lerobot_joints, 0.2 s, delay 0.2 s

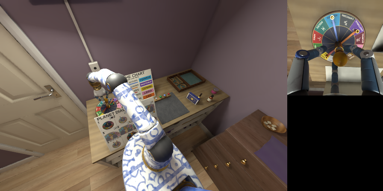R joints -9 56 12 63 -11 62 143, 638 158 138, 0 1 -100, -53 -85 -1, 53, tips 0 -33 147, 30 17 146, -31 17 147. Torso joints 588. Base. Camera 7 113 809, 56 -33 -76, -50 -87 0
{"j1.pos": -8.7, "j2.pos": 55.5, "j3.pos": 12.2, "j4.pos": 63.4, "j5.pos": -10.7, "j6.pos": 61.9, "j7.pos": 142.9, "grip.pos": 37, "thumb_x.pos": 0.0, "thumb_y.pos": -33.2, "thumb_z.pos": 146.6, "index_x.pos": 30.0, "index_y.pos": 17.2, "index_z.pos": 146.3, "middle_x.pos": -31.0, "middle_y.pos": 16.8, "middle_z.pos": 146.7, "t1.pos": 588.1, "forward.pos": 0.0, "left.pos": 0.0, "turn_left.pos": 0.0}

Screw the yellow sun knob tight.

{"j1.pos": -3.7, "j2.pos": 57.1, "j3.pos": 22.1, "j4.pos": 62.8, "j5.pos": -20.0, "j6.pos": 63.6, "j7.pos": 102.6, "grip.pos": 29, "thumb_x.pos": 0.0, "thumb_y.pos": -32.9, "thumb_z.pos": 146.6, "index_x.pos": 29.6, "index_y.pos": 17.5, "index_z.pos": 146.4, "middle_x.pos": -27.7, "middle_y.pos": 17.0, "middle_z.pos": 146.2, "t1.pos": 588.3, "forward.pos": 0.0, "left.pos": 0.1, "turn_left.pos": 0.0}
